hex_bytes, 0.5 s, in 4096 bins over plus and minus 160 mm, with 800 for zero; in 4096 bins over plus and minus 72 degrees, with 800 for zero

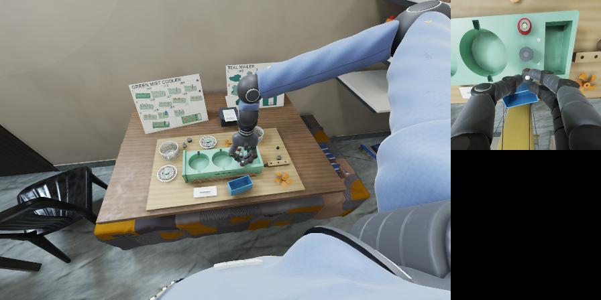R 80 658 497, 0 100 0, 100 0 2, 9, tips 0 -16 177, 15 15 178, -15 15 178. Base. Head -18 50. Camera 1593, 0 77 64, 100 0 0

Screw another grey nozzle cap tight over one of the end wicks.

8178048417FB803B91F1B800800800800800800800800800800800800800800
